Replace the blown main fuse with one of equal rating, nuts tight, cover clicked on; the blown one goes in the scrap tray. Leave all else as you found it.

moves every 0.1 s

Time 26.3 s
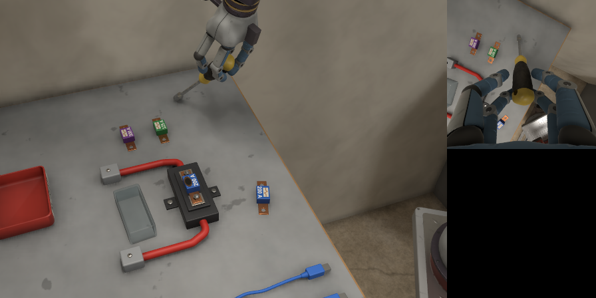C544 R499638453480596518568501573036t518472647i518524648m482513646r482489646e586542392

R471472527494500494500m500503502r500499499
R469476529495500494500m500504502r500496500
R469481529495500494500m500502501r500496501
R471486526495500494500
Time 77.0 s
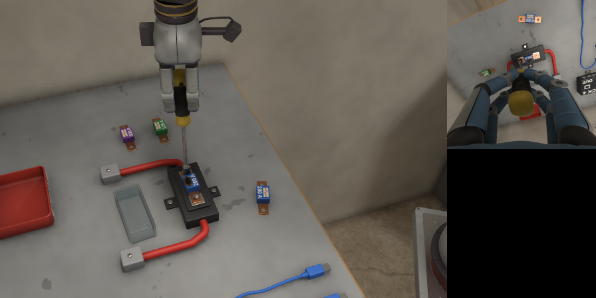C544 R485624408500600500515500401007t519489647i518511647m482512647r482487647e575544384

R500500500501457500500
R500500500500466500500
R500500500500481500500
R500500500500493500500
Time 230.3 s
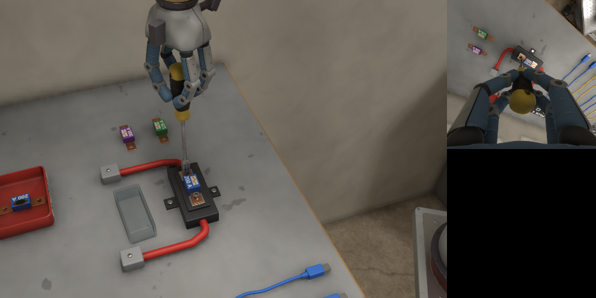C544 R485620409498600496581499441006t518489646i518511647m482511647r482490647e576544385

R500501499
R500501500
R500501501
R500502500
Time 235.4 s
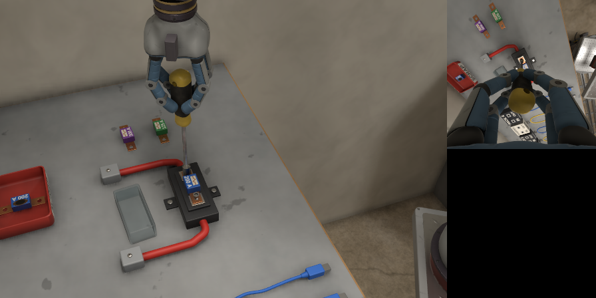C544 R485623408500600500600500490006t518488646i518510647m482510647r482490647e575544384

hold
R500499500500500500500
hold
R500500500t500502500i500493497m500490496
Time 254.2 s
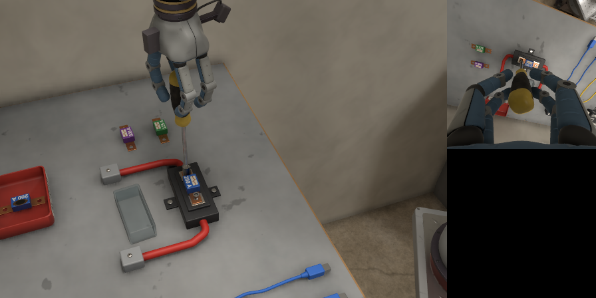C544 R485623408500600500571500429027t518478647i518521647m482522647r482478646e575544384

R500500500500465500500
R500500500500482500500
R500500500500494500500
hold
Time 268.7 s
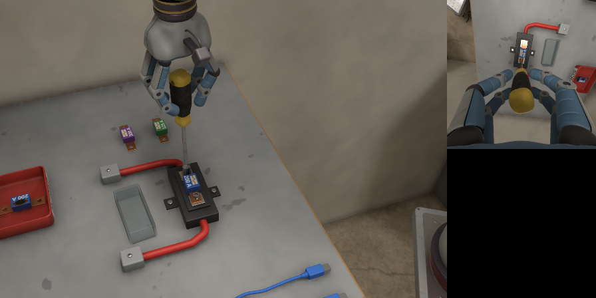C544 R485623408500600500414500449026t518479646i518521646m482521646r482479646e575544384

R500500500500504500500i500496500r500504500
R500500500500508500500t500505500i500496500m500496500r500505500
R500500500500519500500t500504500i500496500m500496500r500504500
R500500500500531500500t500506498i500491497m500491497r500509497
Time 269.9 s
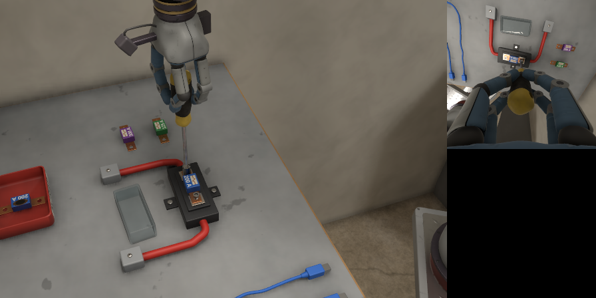C544 R485623408500600500454500589004t519489645i518509644m482510645r482490645e575544384

R500500500500555500500t499502499i500497499m500497499r500504499
R500500500500555500500t500501499i500499499m500498499r500502499
R500500500500555500500t500500499i500501500m500499500r500501500
R500500500500556500500i500501500m501500500r500499500
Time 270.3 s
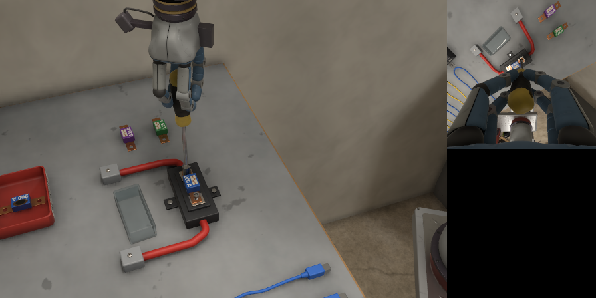C544 R485623408500600500532500595007t519488645i518511645m482512645r482489645e575544384

R500500500500556500500t499501500m500499500r500501500
R500500500500555500500t499504499i500495498m500494498r500505498
R500500500500555500500t499507497i500490496m500489495r500510495
R500500500500553500500t500506497i500491496m500491496r500508496
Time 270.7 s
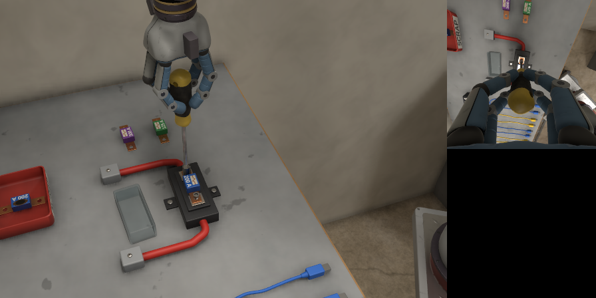C544 R485623408500600500590500543006t519489645i518510645m482511645r482490645e575544384

R500500500500545500500t500504498i500495498m500494497r500505498
R500499500500533500500t500503499i500497499m500496498r500503499
R500499500500518500500t499504499i500495499m500494498r500505499
R500499500500507500500t499506498i500493497m500492497r500507497
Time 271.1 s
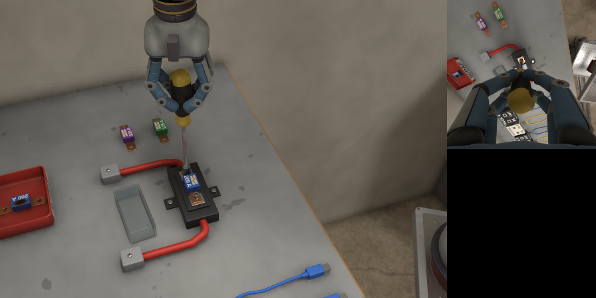C544 R485623408500600500600500497006t519488645i518510645m482511645r482490645e575544384

Ri500494497
Rt500504498i500497498m500494498r500504498
Rt500502499i500499500m500497499r500501500
Rt500501499i501500500m500498499r500499500
Rt500491500i500508499m500508499r500492499
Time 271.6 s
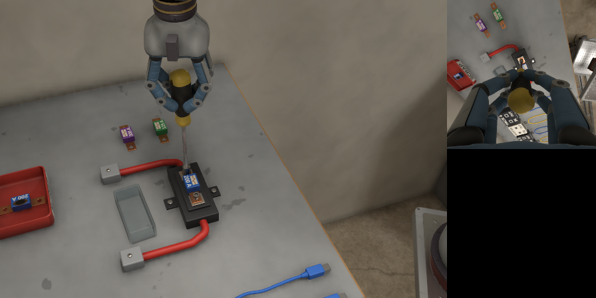C544 R485623408500600500600500494007t519488646i518511645m482512645r482489645e575544384

Rt500486500i500507499m500507499r500493499
Rt500487499i500507498m500507498r500493498
Rt500494500i500510501m500508501r500490501
Rt500501501i500507502m500505502r500493502
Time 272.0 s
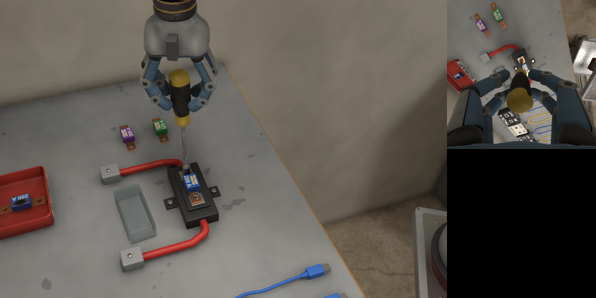C544 R485623408500600500600500494031t519474645i518521644m482522644r482479644e575544384

Ri500504503r500496503
Rt500503501
Rm500500501r500501501
hold
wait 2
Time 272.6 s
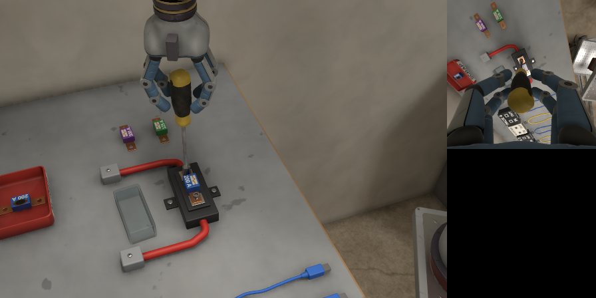C544 R485623408500600500600500494030t519477647i518523646m482523647r482477647e575544384

R500499500500493500500
R500498500500485500500
R500498500500476500500
R500499500500467500500
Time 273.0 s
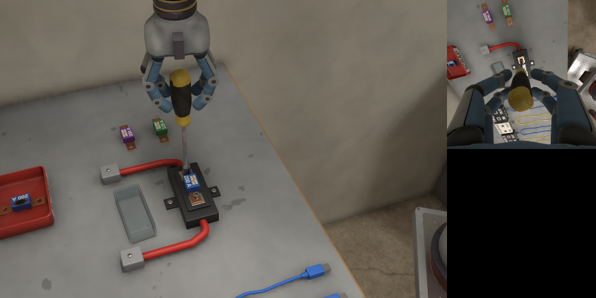C544 R485622408500600500599500514030t519477647i518523646m482523647r482477647e575544384

R500500500500456500500
R500500500500449500500
R500500500500445500500
R500500500500444501500
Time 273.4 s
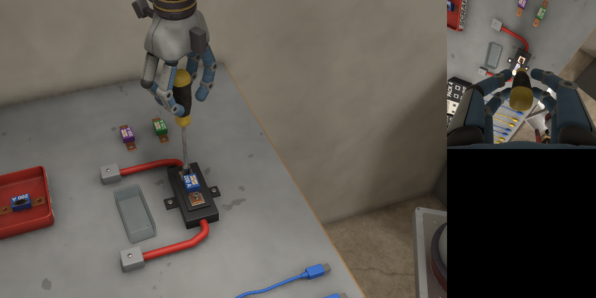C544 R485622408500600500559500581030t519477647i518523646m482523647r482477647e575544384

R500500500500444501500
R500500500501444500500
R500501500501443500500
R500500500500443500500
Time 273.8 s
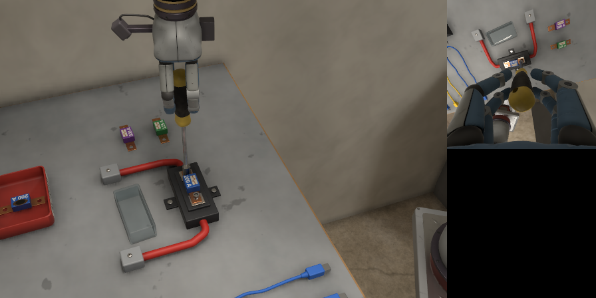C544 R485623408500600501492499600030t519477647i518523646m482523647r482477647e575544384

R500500500500444500500
R500500500500444500500
R500500500500444500500
R500500500501444500500
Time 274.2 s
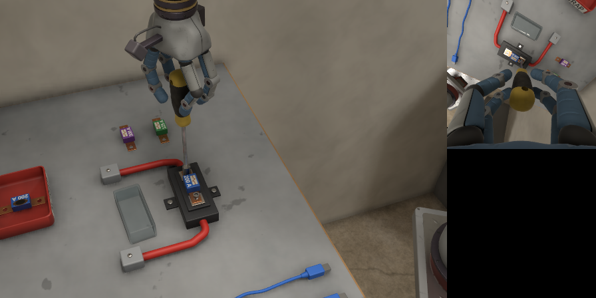C544 R485622408500600500416500554030t519477647i518523646m482523647r482477647e575544384

R500500500501444500500
R500500500500444500500
R500500500500444499500
R500500500500444500500
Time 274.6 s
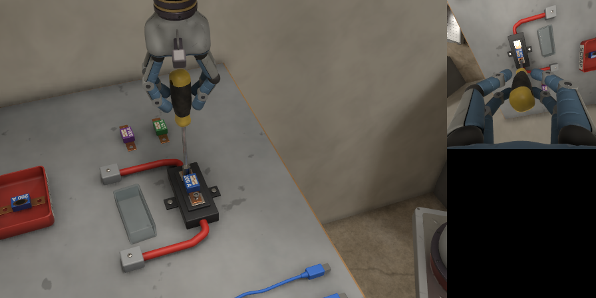C544 R485623408500600500403500476030t519477647i518523646m482523647r482477647e575544384

R500500500500443500500
R500500500501443500500
R500500500501444500500
R500500500500446500500
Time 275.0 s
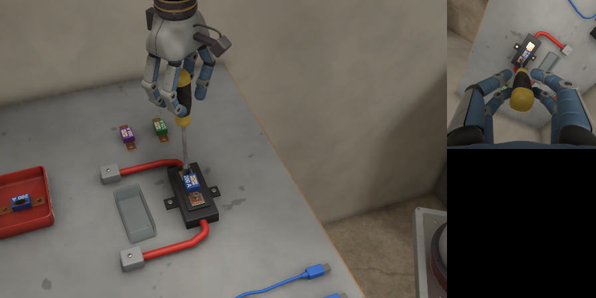C544 R485622408500600500442500418030t519477647i518523646m482523647r482477647e575544384

R500500500500454500500
R500500500500465500500
R500500500500480500500
hold
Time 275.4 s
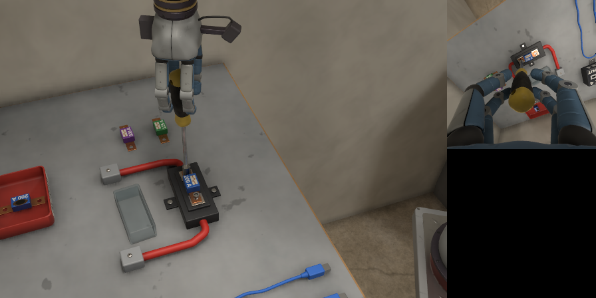C544 R485623408500600500491500400030t519477647i518523646m482523647r482477647e575544384

hold
hold
Rt500518498i500486499m500486499r500514499
hold
Ri500486498m500486498r500515498
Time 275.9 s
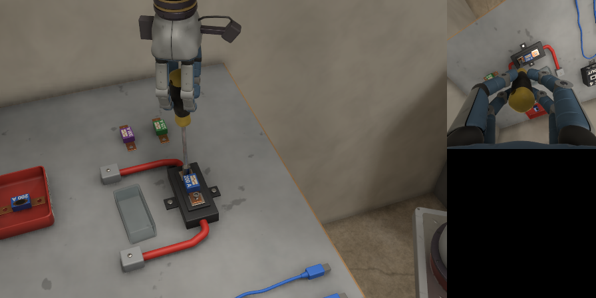C544 R485623408500600500491500400008t519491645i518514646m482514646r482486646e575544384

Rt500506499i500487497m500489497r500511497
Rt499508499i500484496m500484496r500516495
Rt499511497
Rt499513495i500487496m500487496
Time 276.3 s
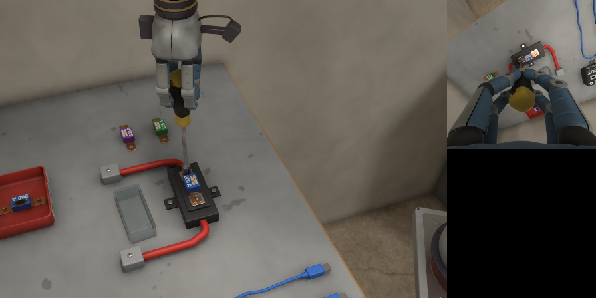C544 R485622408500600500491500400003t519493647i518512647m482511647r482488647e575544384

Rt499515492
Rt499516489r501515494
Rt499515488i499486494m501487495r501514494
hold
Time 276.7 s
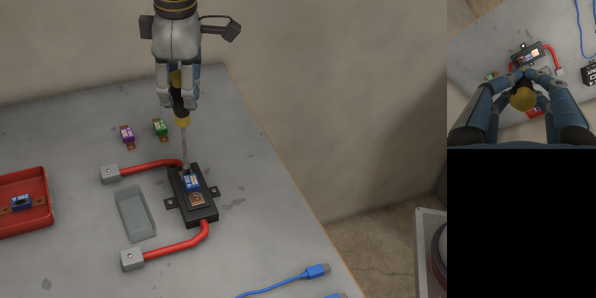C544 R485622408500600500491500400002t519495645i518513648m482511648r482489647e575544384

hold
R500501500501506500500
R500501500501515499500
R500501500500525499500
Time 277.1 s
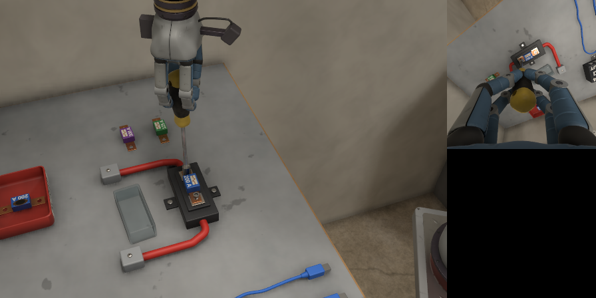C544 R485622408500600500481500402002t519495644i518512647m482511648r482489647e575544384

R500501500500534500500
R501501500500543500500
R501501500499549499500
R500501500499551499500
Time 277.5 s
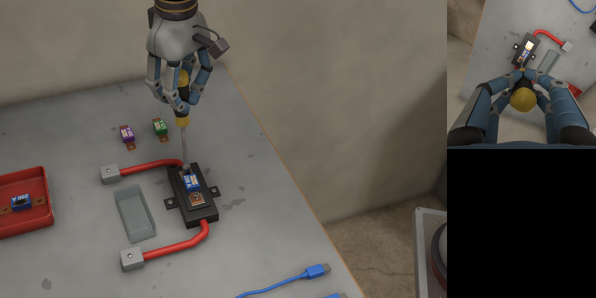C544 R485623408499600500430500428002t518494644i518512647m482512648r482490647e575544384

R500501500500551499500
R500501500500551500500t500502501
R500501500500552500500t500504501
R500501500499552500500t500507501i500488495m500485494r500511495
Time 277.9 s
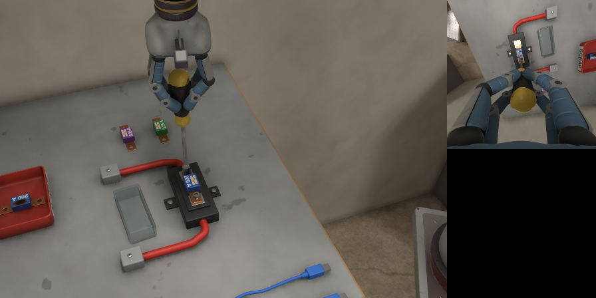C544 R485623408500600501400500493002t518491647i518509647m482512648r482491646e575544384

R500501500499552500500t500512498i499491496
R500501500500553500500t500516494i499496499m500484494r501507497
R500501500500553500500t500518490i499496499r501506498
R499501500500553500500
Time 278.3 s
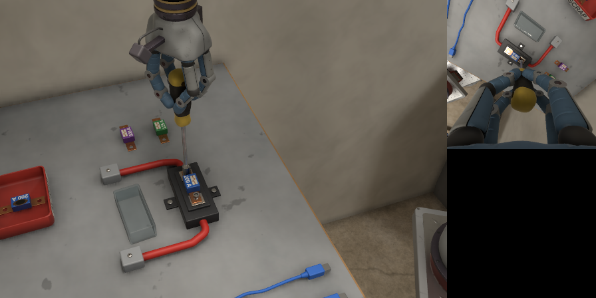C544 R485623408500600500416500554001t519493648i518509647m482513648r482493646e575544384

R500501501499552500500
R500501501499545500500
R500500500500535500500t497502497i500498500r500503499
R499500500500521500500t496502495
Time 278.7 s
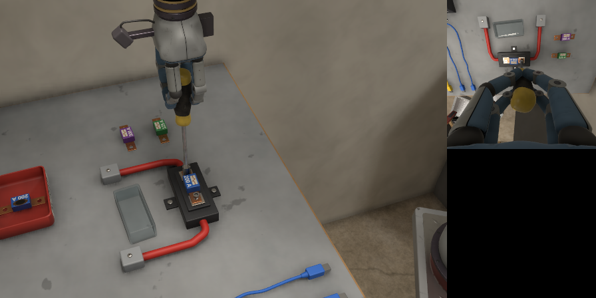C544 R485623408500600500470500595000t520494646i518508647m482513649r482493646e575544384

Rt495504493
Rt495508492i500501500m500484494r500505498
R500500500500504501500t495513491m500485494
Rt494518492i500502501r500504499
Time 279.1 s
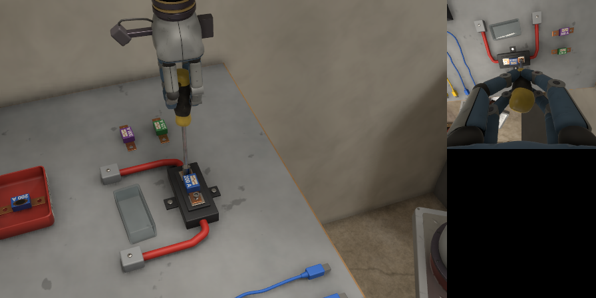C544 R485623409501600501475500597001t518490644i518507646m482512648r482491646e575545384

R500500500
R500500500499508501500
R500500500499527501500
R500500500499543501500
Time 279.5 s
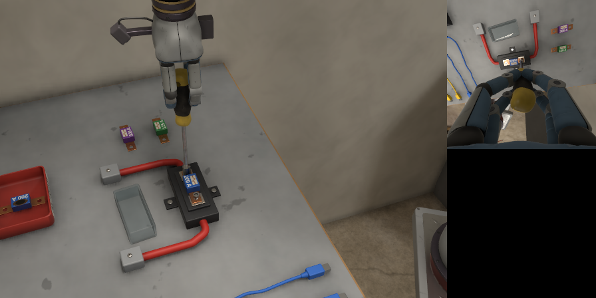C544 R485623408501600501481499598000t518492646i518508647m482513649r482493646e575544384

R500500500499535501500r500501499
hold
R500500501500507501500
hold
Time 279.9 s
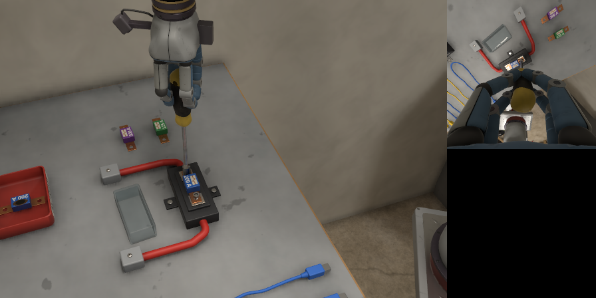C544 R485623408501600501515499599000t518492646i518508647m482513649r482493646e575544384

R500500500
hold
R500500500499509501500
R500500500499528501500
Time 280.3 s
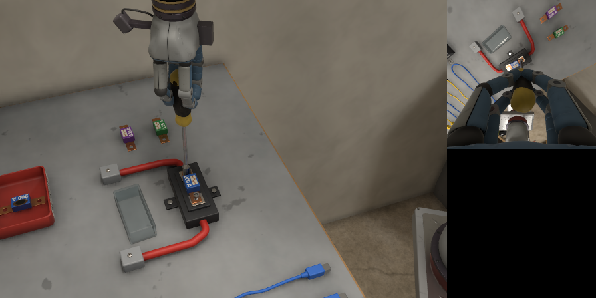C544 R485623408501600500521499598000t518492646i518508647m482513649r482493646e575544384

R500500500500544501500
R500500500500536501500
hold
hold
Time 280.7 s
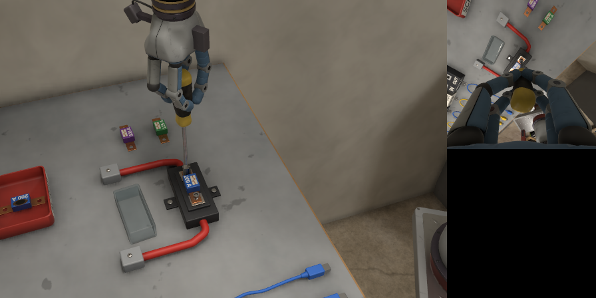C544 R485623408501600500552499585000t518492646i518508647m482513649r482493646e574545384

R500500501500506501500
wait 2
R500500500500519501500
R500500500500530501500
R500500500500525502500
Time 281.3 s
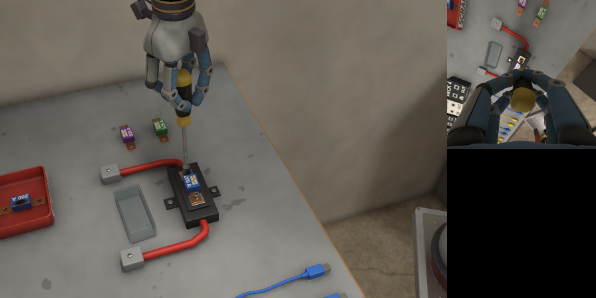C544 R485623408501600500569499573000t518492646i518508647m482513649r482493646e574545384

R500500500500514502500
hold
hold
R500500501500515501500
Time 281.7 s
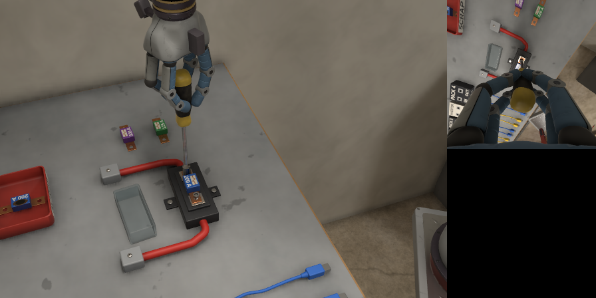C544 R485623408501600500571500570000t518492646i518508647m482513649r482493646e575544384

R500500501500523501500
R500500500500519501500
R501500500
R501500500500512501500
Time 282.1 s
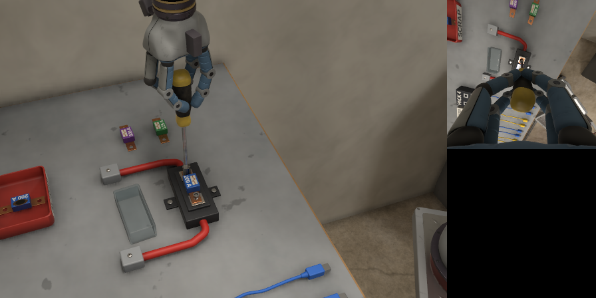C544 R485623408500600500578500563000t518492646i518508647m482513649r482493646e575544384

hold
hold
Rt498500498i500510500m500506500r500490500
Rt500481498i500510498m500513500r500490498
Rt500484497m500513500
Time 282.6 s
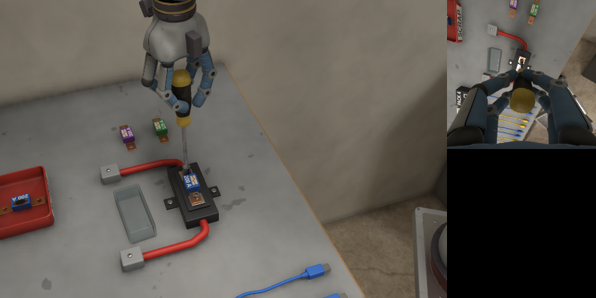C544 R485623408500600500578500563010t518482644i518508645m482521649r482492644e575544384

Rt500483497i500511498r500490498
Rt500495501i500514501m500500501r500487500
Rt500502503i500517503m500495501r500484502
Rt500506503i500522505m500494500r500480504
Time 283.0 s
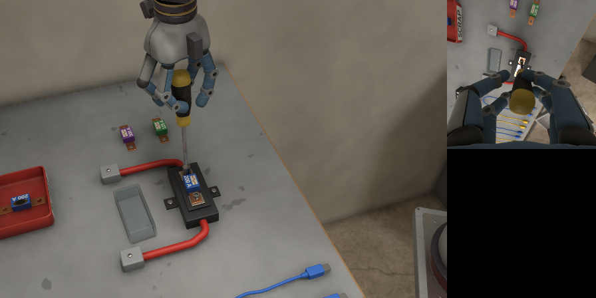C544 R485624408500600500578500563018t518475645i518508643m482523650r482492642e575544384

hold
hold
hold
hold
R500496500500507500500
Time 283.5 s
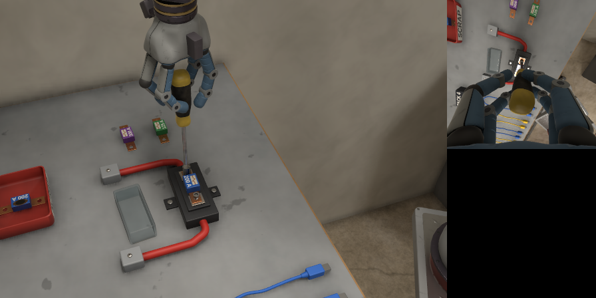C544 R485624408500600501577500563014t518478646i518508643m482520649r482491642e575544384

R500496500500501500500
R501497500499498500500i500516505r500483505
R501498501499494499500i500518504r500481505
R500501501500490499500i500502500m500501499r500497501
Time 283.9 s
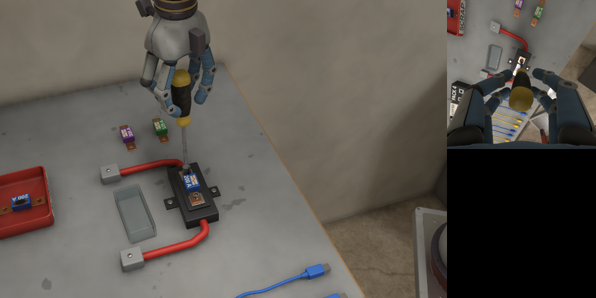C544 R485622408500600500572500570032t518478646i518527648m482520649r482473648e575544384

R500501500500489500500t500499501i500497499r500503500
R500501499500493500500i500494498m500502498r500506498
R500501500r500505499
hold
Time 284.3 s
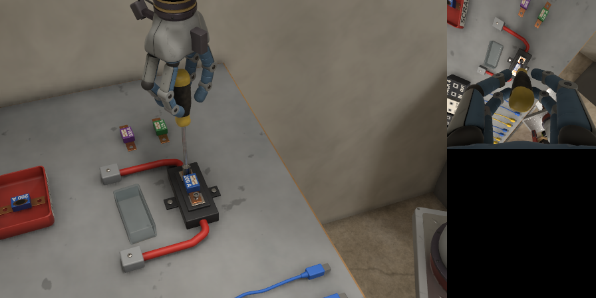C544 R485623408500600500564500577030t518477647i518524647m482522647r482476647e575544384

Rm500501500
Rm500501500
hold
R500500500500499500500
R500499500500493500500
R500498500500485500500
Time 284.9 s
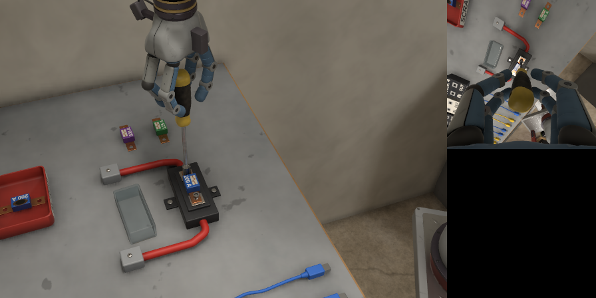C544 R485623408500600500561500579030t518477647i518523647m482523647r482477647e575544384

R500499500500476500500
R500500500500467500500
R500500500500458500500
R500500500500451500500
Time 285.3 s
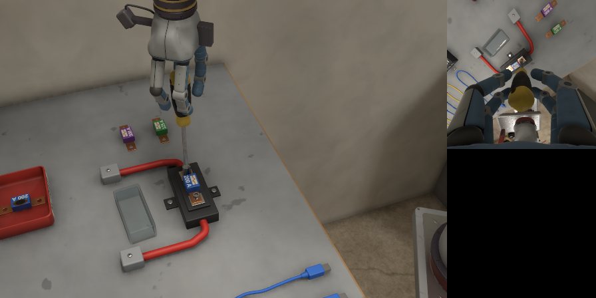C544 R485622408500600500519500598030t518477647i518523647m482523647r482477647e575544384

R500500500500447500500
R500500500501446500500
R500500500501447500500
R500500500500447500500
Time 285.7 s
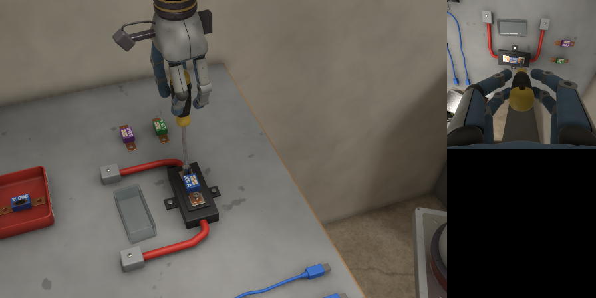C544 R485622408500600501446499584030t518477647i518523647m482523647r482477647e575544384

R500500500500446500500
R500500500500446500500
R500500500500447500500
R500500500500447500500
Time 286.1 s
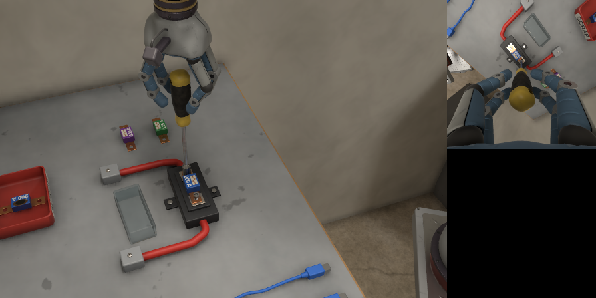C544 R485622408500600500402500522030t518477647i518523647m482523647r482477647e575544384

R500500500501446500500
R500500500501446500500
R500500500500447500500
R500500500500448499500
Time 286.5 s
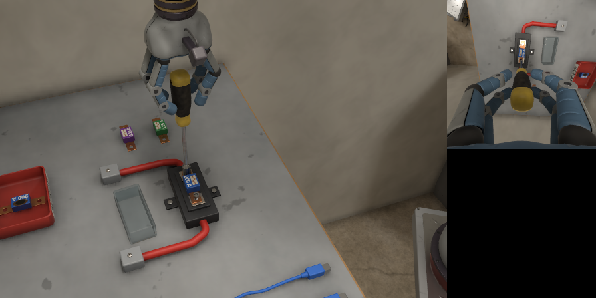C544 R485622408500600500410500456030t518477647i518523647m482523647r482477647e575544384

R500500500500455500500
R500500500500466500500
R500500500500481500500
hold
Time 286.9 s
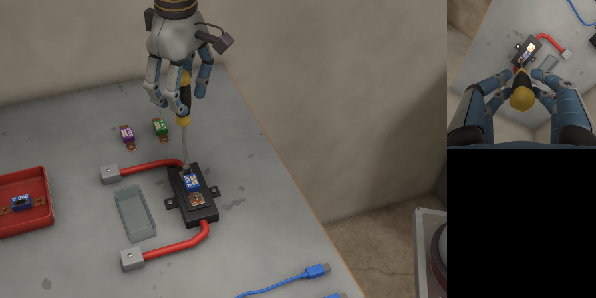C544 R485622408500600500451500413030t518477647i518523647m482523647r482477647e575544384

hold
R500500500500500500500
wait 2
Rt500511500i500492501m500491501r500508501
hold
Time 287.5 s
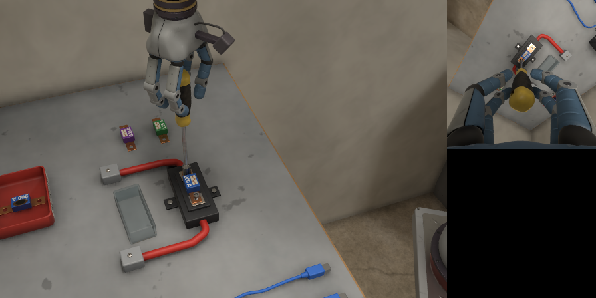C544 R485622408500600500452500412026t518480647i518522647m482521647r482479647e575544384

Rt500509500i500491500m500490500r500509500
Ri500493499m500494499r500506499
Rr500504499
Rr500504499
